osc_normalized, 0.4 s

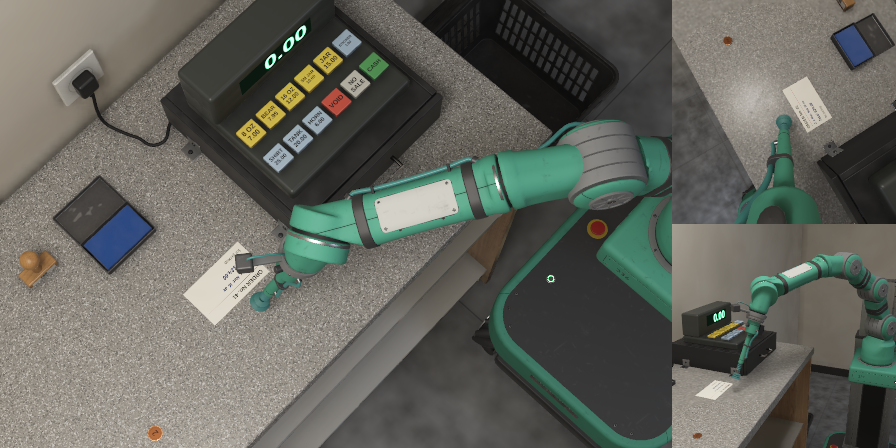R 670 -438 1006, 29 -21 -93, -37 -93 9, 40. Camera 882 -2 2739, -21 -24 -95, -69 72 -3

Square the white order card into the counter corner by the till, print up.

[-0.055, -0.343, -0.080, 0.014, 0.074, 0.003, -1.00]
